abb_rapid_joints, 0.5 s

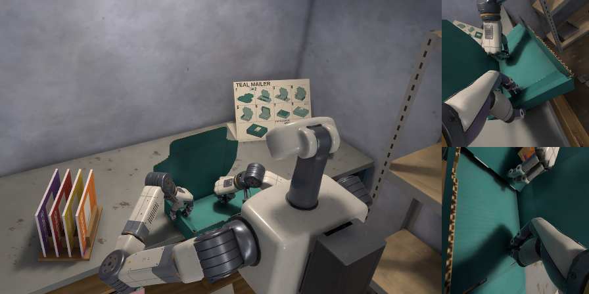R joints 28 32 -40 112 29 -69 -13, 549 -130 862, 32 -23 -92, 60 80 1, 0, tips 12 31 123, 21 41 122, 6 43 122, -10 43 56, -22 42 51. L joints 44 31 -47 99 69 -75 -36, 527 70 885, 10 3 -99, -15 99 2, 35, tips 15 -15 125, 24 -64 126, 6 -66 125, -10 -40 66, -21 -39 60. Torso joints 701. Base. Camera -474 625 1923, 69 -49 -54, -53 -84 8
T_ROB_R: MoveAbsJ [28.3,32.5,-39.6,112.1,29.2,-69.4,-12.8], vmax, fine, tool0;
T_ROB_R: g_MoveTo 0.0;
T_ROB_R: Set_thumb [12.2,30.7,123.1];
T_ROB_R: Set_index [21.4,40.9,122.1];
T_ROB_R: Set_middle [5.6,43.3,122.3];
T_ROB_R: Set_ring [-10.2,42.7,56.0];
T_ROB_R: Set_little [-21.9,41.7,51.3];
T_ROB_L: MoveAbsJ [44.3,30.5,-47.0,99.1,68.6,-75.1,-35.6], vmax, fine, tool0;
T_ROB_L: g_MoveTo 35.0;
T_ROB_L: Set_thumb [14.9,-15.2,124.7];
T_ROB_L: Set_index [24.0,-64.3,125.9];
T_ROB_L: Set_middle [6.1,-66.1,125.4];
T_ROB_L: Set_ring [-9.9,-40.1,66.0];
T_ROB_L: Set_little [-21.4,-39.2,59.6];
Set_torso [700.5];
Set_base [0.0,0.0,0.0];

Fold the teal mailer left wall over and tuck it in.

T_ROB_R: MoveAbsJ [27.8,32.4,-39.8,110.6,29.6,-68.4,-13.1], vmax, fine, tool0;
T_ROB_R: Set_thumb [19.7,68.7,104.2];
T_ROB_R: Set_index [16.6,28.0,114.1];
T_ROB_R: Set_middle [3.7,28.1,112.6];
T_ROB_R: Set_ring [-10.3,42.9,55.6];
T_ROB_R: Set_little [-21.2,40.9,52.0];
T_ROB_L: MoveAbsJ [51.2,25.4,-56.4,94.5,58.5,-85.1,-32.3], vmax, fine, tool0;
T_ROB_L: g_MoveTo 15.5;
T_ROB_L: Set_thumb [15.2,-28.4,123.4];
T_ROB_L: Set_index [23.0,-56.0,124.4];
T_ROB_L: Set_middle [6.2,-59.7,124.0];
T_ROB_L: Set_ring [-9.9,-40.2,64.5];
T_ROB_L: Set_little [-21.4,-39.2,57.6];
Set_base [-0.2,0.0,0.0];
